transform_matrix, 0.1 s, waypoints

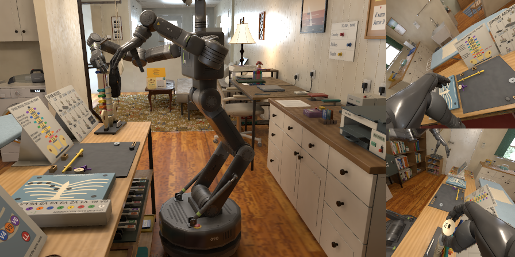R 491 -254 1122, -37 13 -92, 33 94 0, 34, tips 15 21 124, 24 70 125, 7 71 125, -10 43 56, -22 42 50. L 419 346 1172, -1 4 -100, -100 0 1, 96, tips 15 12 123, 21 -106 124, 4 -106 125, -13 -107 122, -28 -104 102. Base. Camera 552 1727 1297, -28 -92 -27, -96 29 -2
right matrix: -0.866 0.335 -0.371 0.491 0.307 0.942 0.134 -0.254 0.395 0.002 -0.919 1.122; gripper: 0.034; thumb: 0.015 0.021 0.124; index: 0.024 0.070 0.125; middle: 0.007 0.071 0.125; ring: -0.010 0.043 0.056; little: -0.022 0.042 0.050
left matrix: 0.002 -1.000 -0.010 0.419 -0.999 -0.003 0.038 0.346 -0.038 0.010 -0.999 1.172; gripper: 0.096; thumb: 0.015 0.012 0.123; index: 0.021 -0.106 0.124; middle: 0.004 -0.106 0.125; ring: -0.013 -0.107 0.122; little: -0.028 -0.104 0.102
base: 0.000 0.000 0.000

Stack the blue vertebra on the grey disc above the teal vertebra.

right matrix: -0.866 0.333 -0.373 0.491 0.306 0.943 0.133 -0.254 0.396 0.001 -0.918 1.119; gripper: 0.020; thumb: 0.017 0.047 0.117; index: 0.022 0.057 0.122; middle: 0.005 0.058 0.121; little: -0.022 0.042 0.051
left matrix: 0.002 -1.000 -0.013 0.419 -0.999 -0.002 0.040 0.347 -0.040 0.013 -0.999 1.171
